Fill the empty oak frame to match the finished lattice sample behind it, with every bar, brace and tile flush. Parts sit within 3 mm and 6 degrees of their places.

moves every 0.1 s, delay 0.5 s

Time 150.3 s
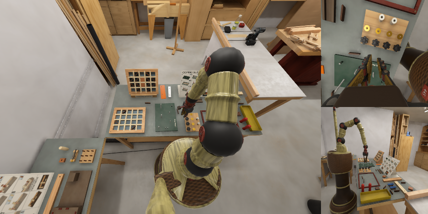C560 R561728354499600499526499403017e557560318

R560498491500506498500
R560498492500506498500
R560498491500505499500
R560498491500505499500
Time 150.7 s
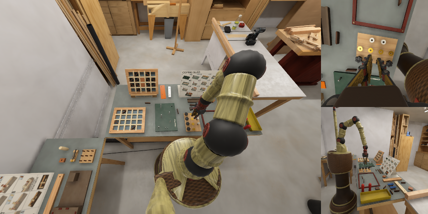C560 R585728351498600499518500402017e572562315

R560498491500506498500
R560499492500506498500
R559502491500506499500
R558507491500505499500
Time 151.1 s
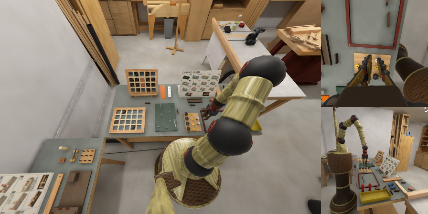C560 R608728348499600500510500401017e585564311

R557513492500505499500
R555517492499505499500
R552517492500505498500
R545515493500505498500
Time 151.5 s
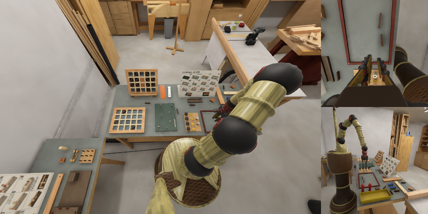C560 R635728344499600500501500400017e597568307

R536512494500504498500
R527508496
R518506497500502499500
R509504498
